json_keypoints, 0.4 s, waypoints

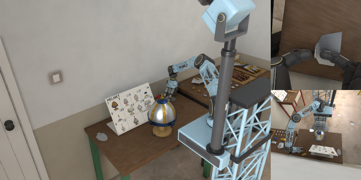R 855 -373 10, -2 5 -100, -30 95 5, 19, tips 0 -22 158, 30 124 157, 0 20 160, -30 122 159. Base. Camera -583 1009 1200, 73 -48 -49, -58 -81 -6
{"arm": {"points": [857.2, -379.5, 129.5, 861.1, -391.8, 8.6, 849.5, -355.0, 10.6], "thumb": [0.0, -22.4, 157.7], "index": [30.3, 124.4, 156.9], "middle": [0.0, 19.6, 160.2], "ring": [-30.3, 122.5, 159.0]}, "base": [0.0, 0.0, 0.000]}

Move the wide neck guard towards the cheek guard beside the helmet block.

{"arm": {"points": [856.4, -378.2, 123.5, 861.0, -391.6, 2.8, 849.7, -355.2, 4.4], "thumb": [0.0, -22.3, 157.7], "index": [30.3, 124.5, 156.9], "middle": [0.0, 19.7, 160.1], "ring": [-30.3, 125.3, 156.3]}, "base": [0.4, 0.0, 0.000]}
